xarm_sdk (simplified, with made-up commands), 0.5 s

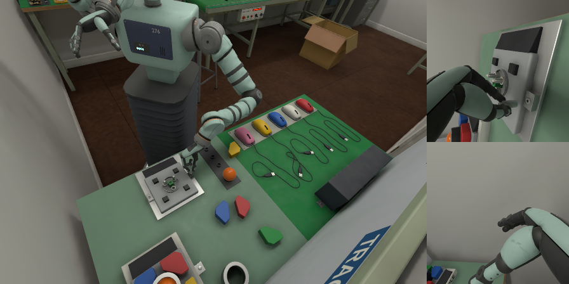R 380 3 460, 68 51 -53, 60 -80 0, 81, tips 13 -10 103, 18 89 104, 3 90 105. L 446 279 70, 42 23 -88, -48 88 0, 0, tips 12 -30 105, 13 -49 106, 6 -37 57. Base. Camera 829 383 742, -63 -5 -78, -20 98 9
right.set_servo_cartesian([379.5, 3.5, 460.2, 179.5, -58.2, 37.1])
right.set_gripper_position(850)
right.move_thumb(12.6, -10.3, 103.3)
right.move_index(17.8, 89.0, 104.3)
right.move_middle(3.4, 89.6, 105.3)
left.set_servo_cartesian([446.0, 278.6, 70.3, 179.9, 28.3, -151.6])
left.set_gripper_position(3)
left.move_thumb(12.2, -30.1, 105.2)
left.move_index(13.1, -49.3, 106.1)
left.move_middle(5.7, -36.7, 57.5)
base.move(0.0, 0.0, 0.0)

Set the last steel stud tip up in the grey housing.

right.set_servo_cartesian([380.3, 2.6, 460.1, 179.5, -58.3, 37.1])
left.set_servo_cartesian([519.4, 232.6, 71.4, 179.8, 28.4, -134.8])
left.set_gripper_position(5)
left.move_thumb(13.1, -37.3, 103.4)
left.move_index(14.1, -42.4, 104.1)
left.move_middle(5.7, -36.6, 58.0)
base.move(0.1, 0.0, 0.0)
